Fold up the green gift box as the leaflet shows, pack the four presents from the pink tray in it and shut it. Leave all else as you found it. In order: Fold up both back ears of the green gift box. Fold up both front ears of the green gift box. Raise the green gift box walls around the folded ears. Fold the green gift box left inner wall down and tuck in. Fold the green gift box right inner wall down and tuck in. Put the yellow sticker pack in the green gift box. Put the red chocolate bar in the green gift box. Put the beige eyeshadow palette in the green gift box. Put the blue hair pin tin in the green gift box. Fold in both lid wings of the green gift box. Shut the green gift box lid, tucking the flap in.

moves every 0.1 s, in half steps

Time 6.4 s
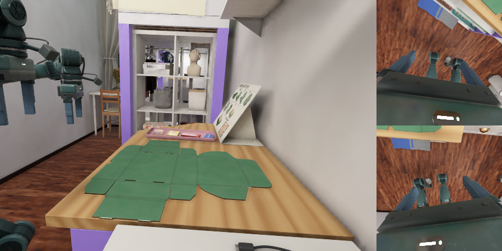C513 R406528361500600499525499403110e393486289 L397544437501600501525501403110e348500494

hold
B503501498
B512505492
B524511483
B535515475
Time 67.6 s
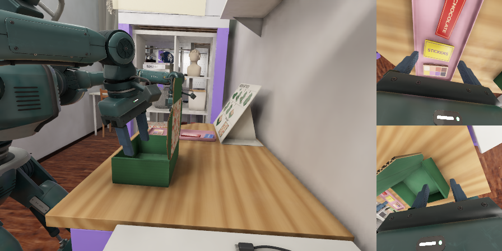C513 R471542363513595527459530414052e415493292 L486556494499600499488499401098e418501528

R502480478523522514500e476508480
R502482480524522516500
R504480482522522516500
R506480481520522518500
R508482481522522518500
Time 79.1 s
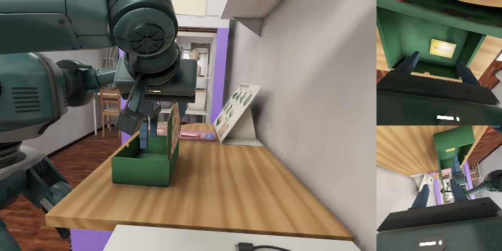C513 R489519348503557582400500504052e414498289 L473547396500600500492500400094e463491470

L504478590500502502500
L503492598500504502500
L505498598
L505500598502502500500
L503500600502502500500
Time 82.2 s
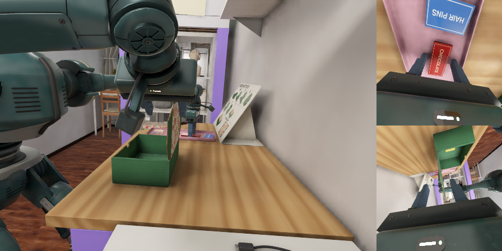C513 R489519348503558582400500504052e414498289 L508570491500600500476500403056e439508520

hold
hold
L500504500500500502460
L500504500500500502460
L500506500500500500460
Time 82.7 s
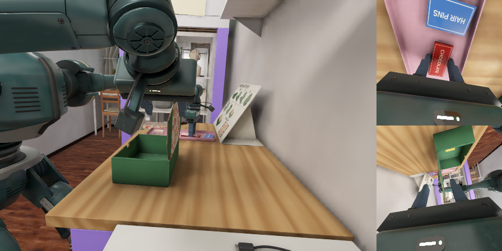C513 R489519348503558582400500504052e414498289 L508570491500600500476500403042e439508520

L498506500500500500460
L498506500500500500490
L498506500500500500490
L498482500500500500490
L498440498
L489412487500498500500
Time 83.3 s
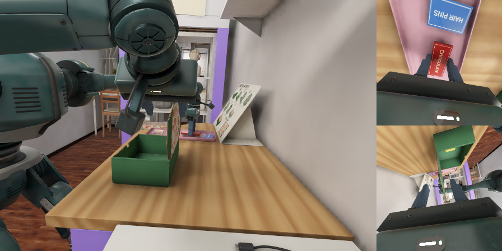C513 R489519348503558582400500504052e414498289 L508564491500600500475500403039e438507521

L467418469e487472507
L447440453500496502500
L432462440500494500500
L426476434500494500500
L426480432500494502500
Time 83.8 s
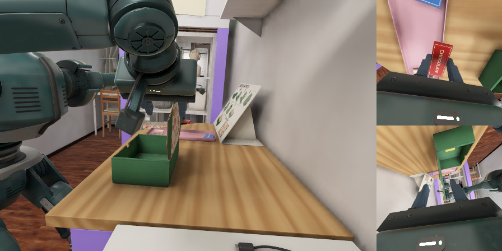C513 R489519348503558582400500504052e414498289 L493549477501600500479501402039e433502524

L429482428500494502500
L433482422500494500500
L444484415498494500500e520476480
L458490409498494502500
L471492402500496502500
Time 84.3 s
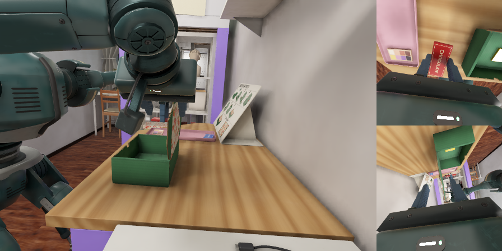C513 R489519348503558582400500504052e414498289 L476545455500600500485500401039e438498520

L485496399500496500500
L493498396498496500500
L495498398498496500500
L497498398500496500500e549474417
L495498398500496500500e542474414
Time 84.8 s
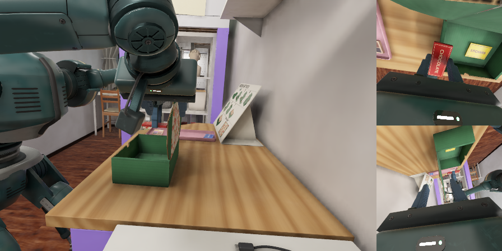C513 R489519348503558582400500504052e414498289 L473544426500600501489501401039e453492499

L496516412498496498500
L496552436
L499580464
L499594488500500500500
L500588498
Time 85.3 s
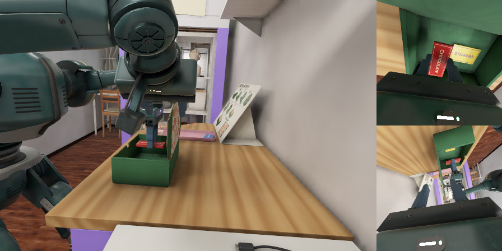C513 R489519348503558582400500504052e414498289 L472559411500600500491500400039e461497486

L500570502e506524497
L498542502e504516496
L498516500e502508498
hold
hold
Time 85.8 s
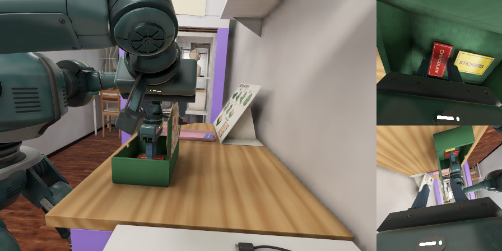C513 R489519348503558582400500504052e414498289 L472570411500600500491500400039e462501485

L500500500500500500540
L500500502500500500540
L500500502500500500540
L500500500500500500540
L500500500500500500537
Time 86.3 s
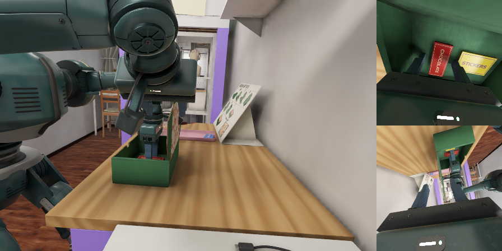C513 R489519348503558582400500504052e414498289 L472570412500600500491500400070e462501485

hold
hold
hold
hold
hold
L502492500
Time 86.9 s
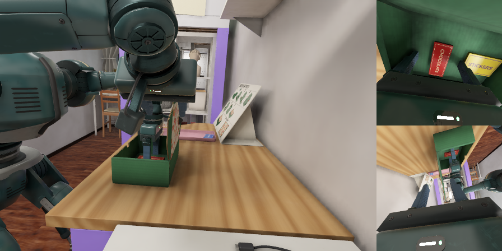C513 R489519348503558582400500504052e414498289 L472570412500600500491500400098e462501485

L502452500
L500412500
L497398508
L496406522500498500500
L487440555e470474551
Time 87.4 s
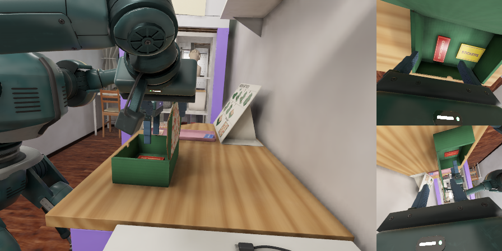C513 R489519348503558582400500504052e414498289 L472548414501600500492500400098e458492489

L478474586500496502500e457492582
L473492603500496502500e448510593
L475498605500496500500e440520594
L480504606e434528588
L484508606502498502500e427530585
